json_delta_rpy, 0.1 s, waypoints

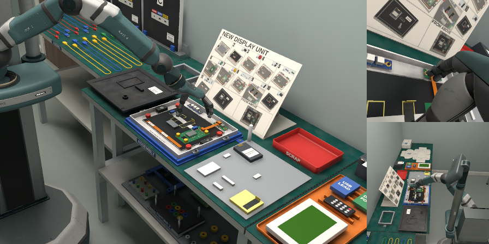R 472 557 58, 5 2 -100, 58 82 5, 96, tips 15 -11 123, 21 103 125, 4 104 126. Base. Camera 1536 -362 900, -66 54 -53, 61 79 4

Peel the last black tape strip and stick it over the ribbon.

{"arm": {"position": {"x": -14.7, "y": -4.1, "z": 2.7}, "thumb": {"thumb_x": -0.1, "thumb_y": 3.0, "thumb_z": 0.5}, "index": {"index_x": 0.1, "index_y": -0.2, "index_z": 0.0}, "middle": {"middle_x": 0.0, "middle_y": 0.3, "middle_z": -0.4}}, "base": {"forward": 0.5, "left": 0.0, "turn_left": 0.0}}
